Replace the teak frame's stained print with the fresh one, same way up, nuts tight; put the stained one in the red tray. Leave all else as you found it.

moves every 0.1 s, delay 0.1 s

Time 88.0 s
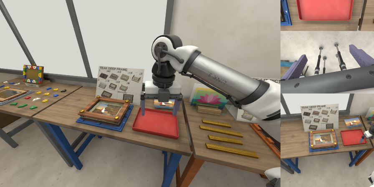C530 R516565320500600500600500499110e576541263

hold
R500498500
R500493500e500493500
R500485500e500485500
R500478500e500479500
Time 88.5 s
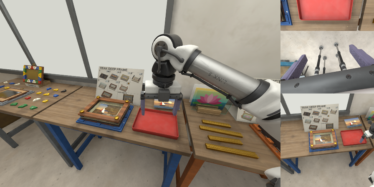C530 R516565320500600500600500499110e576542263

R500474500e499477501
R500474500e499476501
R500476500e500477500
R500478500e500478500
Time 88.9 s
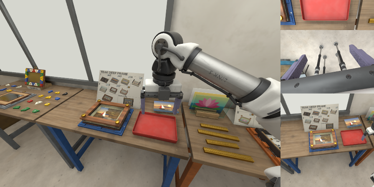C530 R516563320500600500600500499110e576542263

R500479500e500479500
R500480500e500479500
R500479500e500478500
R500478500e500478500
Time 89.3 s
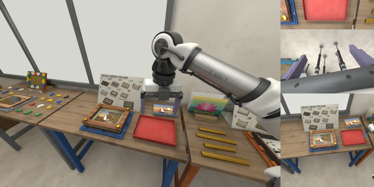C530 R516564320500600500600500499110e576541263

R500478500e500478500
R500478500e500478500
R500481500e501479499
R500487500e502483499
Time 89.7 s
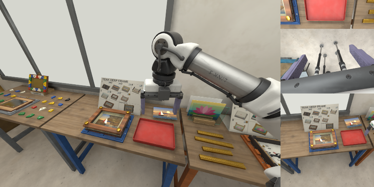C530 R516563320500600500600500499110e576542263

hold
hold
hold
hold
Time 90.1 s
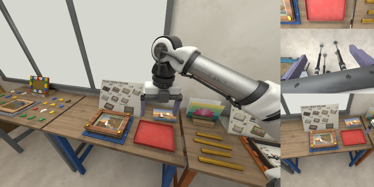C530 R516566320500600500600500499110e576541263

hold
hold
Re502508507
Re503513512
hold
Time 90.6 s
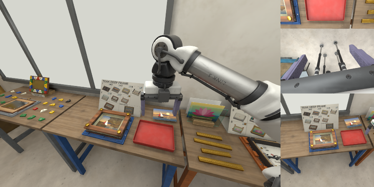C530 R516565320500600500600500499110e577542264

hold
hold
hold
B500502499
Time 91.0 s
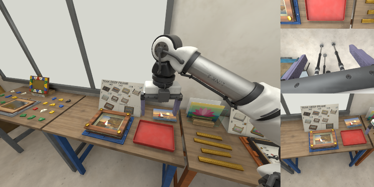C530 R516565320500600500600500499110e577545266

B499507496
B498514493
B498520491
B497525488
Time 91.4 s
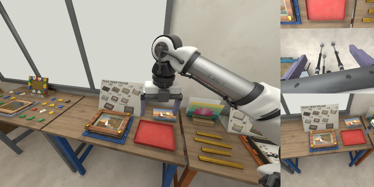C530 R516565320500600500600500499110e578545266

B497529486
B496534483
B496538482
B495541480
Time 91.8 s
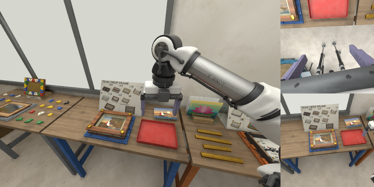C530 R516565320500600500600500499110e578545267

B495543479
B495544478
B496545478
B496544478
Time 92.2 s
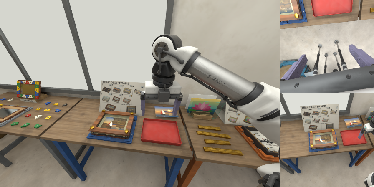C530 R516565320500600500600500499110e577545266

B496543478
B495542479
B495539481
B496536483
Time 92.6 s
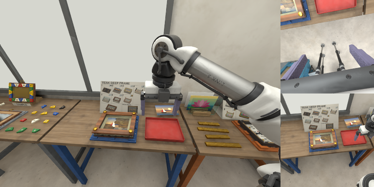C530 R516565320500600500600500499110e577545266

B497532484
B497527486
B497522489
B498516492
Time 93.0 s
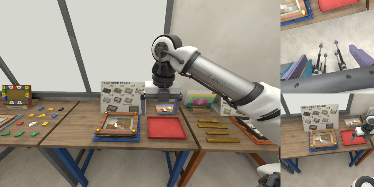C530 R516565320500600500600500499110e578544266

B499511495
hold
hold
hold
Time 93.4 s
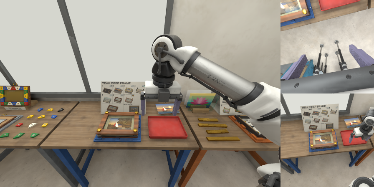C530 R516565320500600500600500499110e577544266

hold
hold
R492514505496515514460
R485528510491531528460
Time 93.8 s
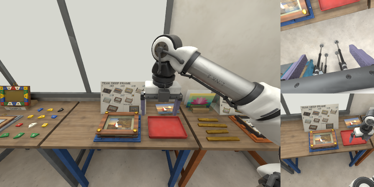C530 R516565321499600500600501498110e577545266

R482532513487539534460e519539484
R481527514485540533500e517537480
R479521514483539531500e514535481
R480518515481538530460e511533482
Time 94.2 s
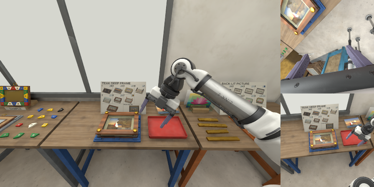C530 R508577326453588495575536444089e583558261

R481515516479536528460
R482513517478535527473
R482510517476533526500
R483508518475532525500e504519484
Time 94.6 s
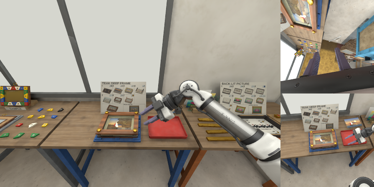C530 R500583332423564504522533408040e587570255

R484506519473531525500e502511486
R484504520472529524500
R485503521471528524500
R486503522471527524500
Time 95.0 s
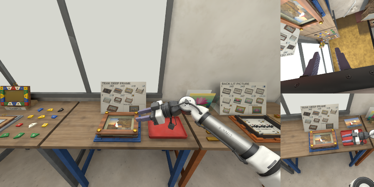C530 R493586340410539520476494403040e588576250

R488502522470526524500
R489502523469525524500
R490502523468525523500
R492503523468525523500
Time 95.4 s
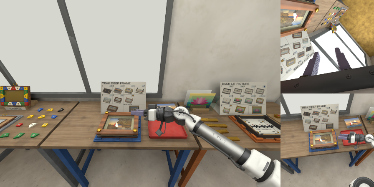C530 R488587349411522539455445429040e588575249

R494504523467524523500
R495506523467524524500
R497507523467524524500
R499509522467525523500
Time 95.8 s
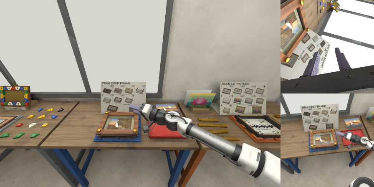C530 R486588359421517559465409480040e587568252

R500510520468525523500
R501512517468525523500
R502514515468526523500
R504515513468527523500e491484519
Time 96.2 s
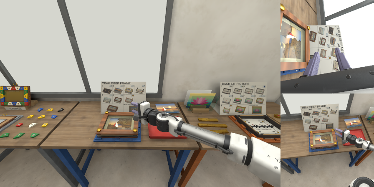C530 R486593367438526575499405532040e584559259

R505515510469528523500e492489519
R506516507470529523500e491489519
R506516504471531523500e491493521
R506516501472532523500e496509522
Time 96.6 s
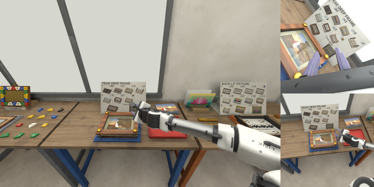C530 R488600370459543580546434559040e581553266

R506515498472534522500e497515525
R507515495473535522500e493509525
R507513492475536521500e489500524
R506511490476538520500e488497524
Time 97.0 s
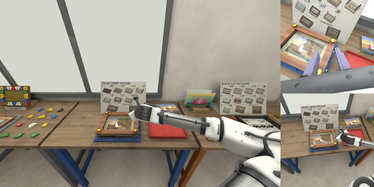C530 R491606369483567572590482539040e577556278

R504510488477540520500e487495524
R503509488477541519500e487495523
R502508487478543518500e485494523
R501507487479544517500e485496522
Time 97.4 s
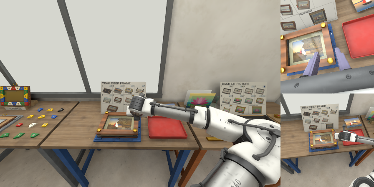C530 R493610364499585552598512482040e572555288

R499507488480546516500e485497521
R497507490481547516500e485498520
R495509493481549514500e484501522
R495512497481551513500e484503522
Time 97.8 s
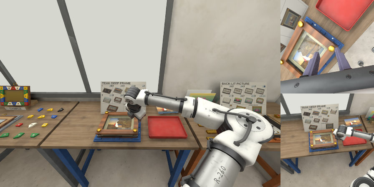C530 R492612360504596529568519429040e567554294

R494518502481553511500e484507522
R494521506483551509500e486510520
R496523505489534505500
R499522502496514502500
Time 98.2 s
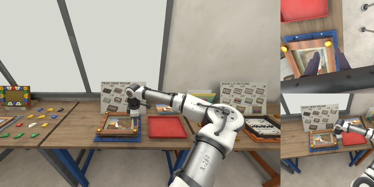C530 R490620361501600501501501400040e561557303

R500522500
R500520500
R500514500
R500505500
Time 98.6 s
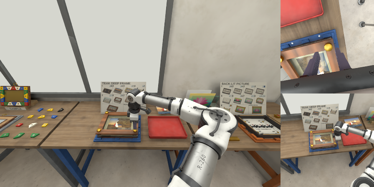C530 R490628361500600500496500400040e561562305

hold
hold
hold
R499509499500511500500
R497517498500520500500e498501502
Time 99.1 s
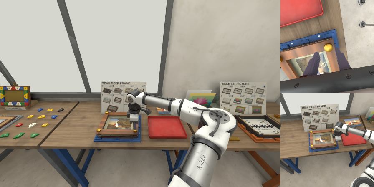C530 R490629361500600500496500400040e561562305

R497519498500519500500
R499516499500511500500
R499514499500505500500
R500513499500501500479
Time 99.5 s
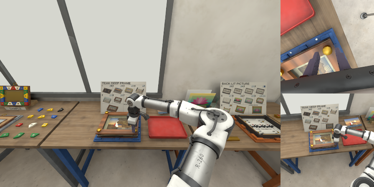C530 R489635360500600500474500404040e560563306

R500508500
R500503500
hold
hold
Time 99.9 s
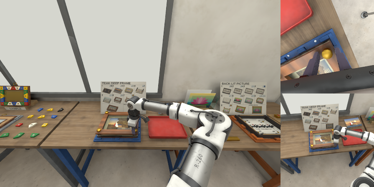C530 R489639360500600500473500404038e560565307

hold
hold
hold
R500500500500496500500
R500500500500476500500
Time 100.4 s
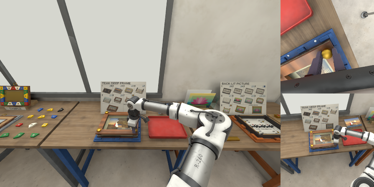C530 R489639360500600500473500404026e560565307

R500500500500453500500e501504500
R500500500500440500500
R500500501500437500500e502507500
R500500501500437500500
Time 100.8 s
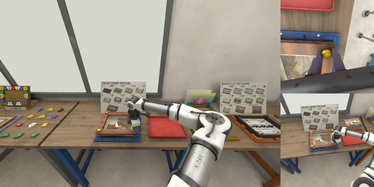C530 R489639360500600500537500407026e561567307

R500500501500437500500e500505501
R500500501500437500500
R499500501500437500500e500506501
R499500501500437500500
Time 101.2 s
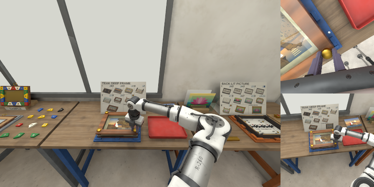C530 R489639360500600500596500471026e561570307

R499500501500436500500e500505501
R499500501500436500500
R498500501500437500500e501503500
R498500501500437500500
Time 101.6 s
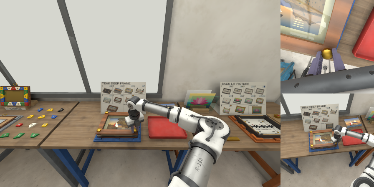C530 R489639360500600500583500557026e562573307

R498500501500437500500e501505500
R498500501500437501500e500503500
R497500500500437501500
R497500500500437501500e499504501
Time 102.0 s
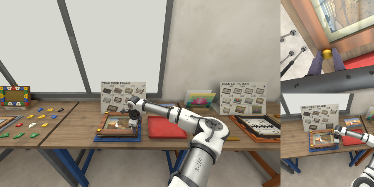C530 R489639360501600500508500600026e562574307

R498500500500437501500
R498500499500436501500e499504501
R498500499500436500500
R498500499500437500500e499503501
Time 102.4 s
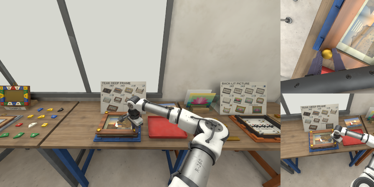C530 R489638360500600500427500569026e562576307

R498500499500437500500
R498500498499437500500e499502501
R499500498499437500500
R499500498499437500500e499501501
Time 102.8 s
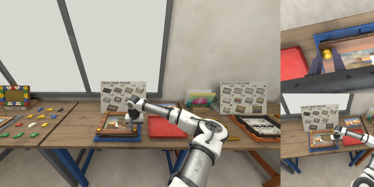C530 R489638360500600501401500487026e562577307

R500500498499441500510
R500500498500462500500
R500500499500485500500
hold
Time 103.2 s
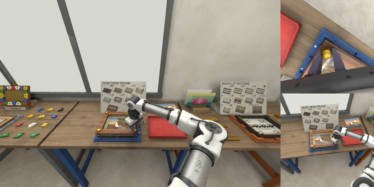C530 R489638360500600501431500428026e562579307

hold
hold
hold
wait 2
R500500500500525500500e500497500
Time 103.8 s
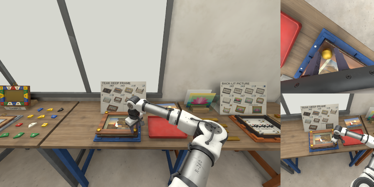C530 R489638360500600500431500428036e562579307

R500500500500549500500e500496500
R500500500500561500500e500496500
R500500500500562500500e501496499
R500500500500564500500
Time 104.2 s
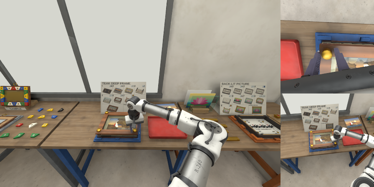C530 R489639360500600500401500485036e562578307

R500500500500564500500e501497499
R500500500500563500500
R500500500500563500500e501495499
R500500500500563500500
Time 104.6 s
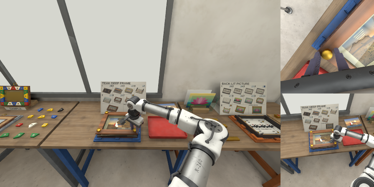C530 R489639360500600500427500568036e562577307

R500500500500563500500e499493500
R500500500500564500500
R500500500500564500500e501495499
R500500500500563501500
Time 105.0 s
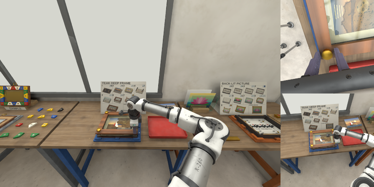C530 R489638360500600500508500600036e562575307

R500500500500563501500e499494500
R500500500500563500500
R500499500500563500500e499494500
R500500500500563500500
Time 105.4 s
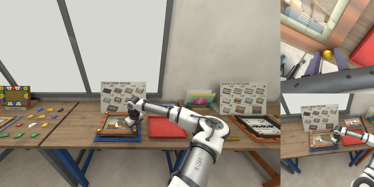C530 R489639360500600500583500556036e562573307

R500500500500564500500e499494500
R500500500500564500500
R500500500500563501500e498492500
R500500500500563501500
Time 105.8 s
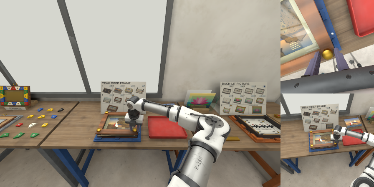C530 R489639360500600500595500470036e561571307

R500500500500559500485e500492499
R500500500500539500500
hold
hold
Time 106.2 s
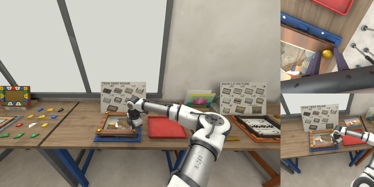C530 R489639360500600500556500417028e561569307

hold
hold
R500500500500496500500
R500500500500475500500
R500500500500452500500e501505500
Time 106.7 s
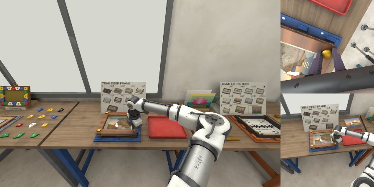C530 R489639360500600500560500420026e561570307

R500500500500440500500
R500500500500437500500e502505499
R500500501500437500500
R499500501500437500500e501505500
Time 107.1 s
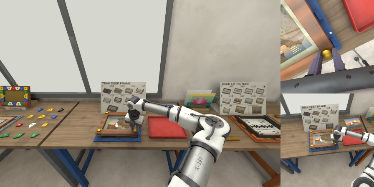C530 R489639360500600500598500480026e561571307

R499500501500437500500
R499500500500436500500e501505500
R499500500500436500500e499503501
R499500500500436500500
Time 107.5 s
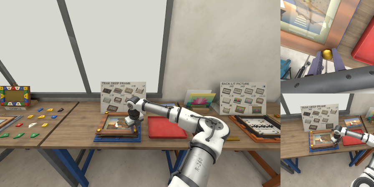C530 R489639360500600500569500572026e562574307

R499500500500437500500e501505500
R499500500500437500500
R499500500500437500500e499502501
R499500500500436500500
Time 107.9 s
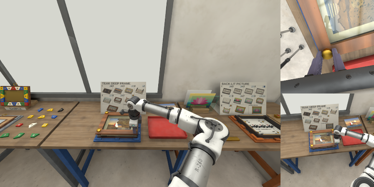C530 R489639360500600500487500599026e562576307

R499500500500436500500e500502500
R499500500500436500500
R499500500500437500500e499502501
R499500499500437500500
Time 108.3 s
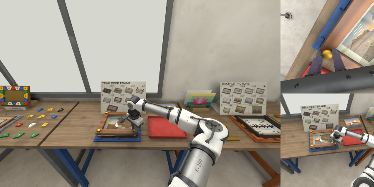C530 R489638360500600500414500551026e562577307

R499500499500437500500e499502501
R499500499500436500500
R499500499500436500500e500501500
R499500499500441500510
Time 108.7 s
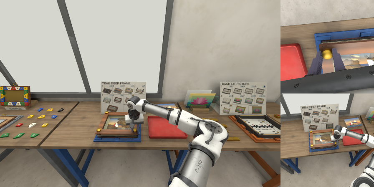C530 R489639360500600501406500465026e562579307

R500500499500462500509
hold
hold
hold
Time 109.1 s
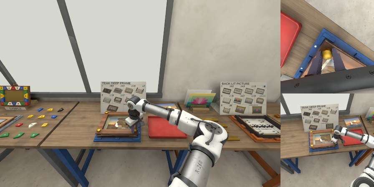C530 R489638360500600500431500428033e562579307

R500500500
hold
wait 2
R500500500500524500500e500496500
R500500500499549500500
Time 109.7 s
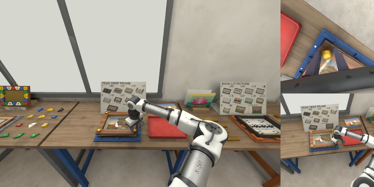C530 R489638360500600500430500428035e562579307

R500500500499562500500e500496500
R500501500500563500500
R500500501500563500500e498495501
R500499500500563500500
